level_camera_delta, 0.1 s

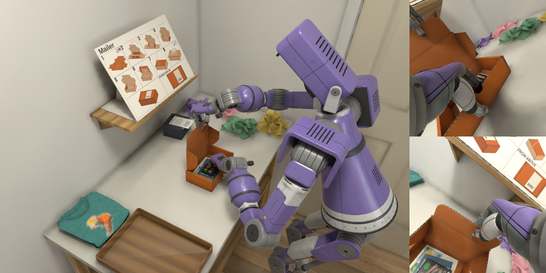R -17 855 1104, -13 99 7, -86 -15 48, 0, tips 15 38 124, 21 50 126, 5 51 125, -13 51 122. L 73 1051 1025, -11 97 20, 46 23 -86, 60, tips 15 -9 125, 21 -84 125, 4 -85 125, -12 -85 122. Base. Camera 1875, 0 64 77, 100 -1 0

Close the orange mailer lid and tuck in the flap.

R515502490503500504500t504532484i498480490m500493497r501495498 L501506498498500498499t500500500i501500500m500502501r500500500 B500500500
